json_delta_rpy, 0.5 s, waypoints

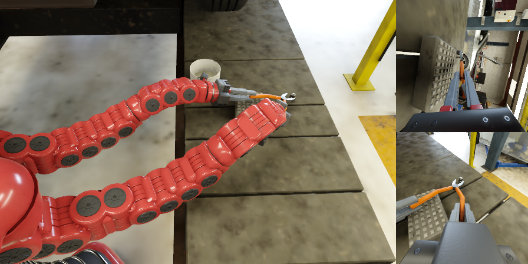R 861 -352 1127, 77 14 -63, 11 -99 -9, 11. L 848 -238 1136, 79 -54 -29, 33 -3 94, 11. Camera 196 -592 1810, 47 43 -77, 68 -73 1

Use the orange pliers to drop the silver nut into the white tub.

{"right": {"position": {"x": 25.0, "y": -3.3, "z": -17.2}, "grip": 0.00}, "left": {"position": {"x": 25.4, "y": -3.5, "z": -15.9}, "rotation": {"roll": 0.3, "pitch": -0.4, "yaw": 0.2}, "grip": 0.00}}
